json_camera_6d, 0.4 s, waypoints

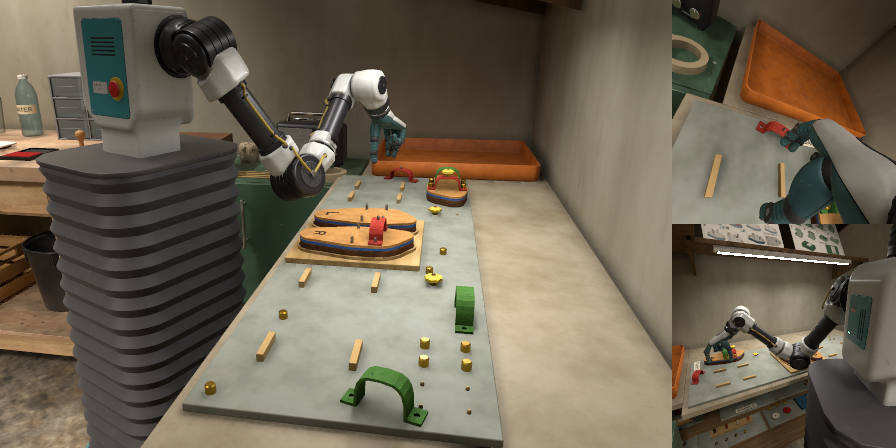R 129 -187 1523, 0 94 33, 56 -28 78, 77, tips 15 1 124, 24 93 126, 7 92 125, -10 40 66, -22 39 60. Base. Camera 429, -1 -94 -33
{"arm": {"position": [0.129, -0.187, 1.523], "rotation": [-0.829, -0.186, 0.527, 0.559, -0.277, 0.782], "gripper": 0.077, "thumb": [0.015, 0.001, 0.124], "index": [0.024, 0.093, 0.126], "middle": [0.007, 0.092, 0.125], "ring": [-0.010, 0.040, 0.066], "little": [-0.022, 0.039, 0.060]}, "base": [0.000, 0.000, 0.000]}

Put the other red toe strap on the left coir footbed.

{"arm": {"position": [0.148, -0.187, 1.551], "rotation": [-0.496, -0.280, 0.822, 0.868, -0.170, 0.466], "gripper": 0.077, "thumb": [0.015, 0.001, 0.124], "index": [0.024, 0.093, 0.126], "middle": [0.006, 0.093, 0.125], "ring": [-0.010, 0.040, 0.065], "little": [-0.021, 0.039, 0.060]}, "base": [0.000, 0.000, 0.000]}
